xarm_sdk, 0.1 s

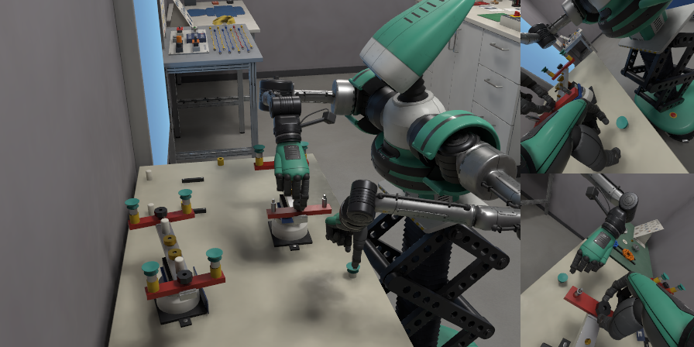R 422 146 168, -1 1 -100, 17 99 1, 11, tips 14 29 124, 19 64 125, 6 45 63, -10 43 56, -22 42 51. L 343 272 87, 0 0 -100, 16 99 0, 29, tips 15 -16 124, 15 -77 125, 7 -43 74, -10 -40 66, -21 -39 59. Base. Camera 788 1196 786, -23 -87 -44, -96 27 -3
right.set_servo_cartesian([422.0, 146.5, 167.8, 179.7, -0.5, 170.3])
right.set_gripper_position(100)
right.move_thumb(14.4, 28.5, 123.7)
right.move_index(19.1, 64.4, 125.1)
right.move_middle(6.5, 45.2, 62.6)
right.move_ring(-10.3, 43.2, 56.0)
right.move_little(-22.1, 42.1, 50.8)
left.set_servo_cartesian([343.4, 272.1, 87.0, -179.8, -0.2, 170.7])
left.set_gripper_position(257)
left.move_thumb(15.4, -16.3, 124.1)
left.move_index(15.1, -77.4, 125.3)
left.move_middle(6.6, -43.4, 74.4)
left.move_ring(-10.0, -39.8, 65.9)
left.move_little(-21.1, -39.3, 59.2)
base.move(0.0, 0.0, 0.0)

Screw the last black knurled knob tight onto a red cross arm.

right.set_servo_cartesian([420.3, 146.9, 168.5, 179.7, -0.5, 169.8])
right.set_gripper_position(0)
right.move_thumb(13.4, 28.6, 123.7)
right.move_index(18.1, 64.4, 125.1)
right.move_middle(6.5, 44.5, 63.2)
right.move_ring(-10.7, 42.7, 55.8)
right.move_little(-21.5, 41.7, 51.1)
left.set_servo_cartesian([343.0, 272.1, 87.2, -179.8, -0.2, 170.7])
left.move_thumb(15.7, -15.7, 123.9)
left.move_index(14.7, -76.9, 125.2)
left.move_middle(6.6, -43.4, 73.7)
left.move_little(-20.9, -39.6, 58.7)
base.move(0.2, 0.1, 0.0)
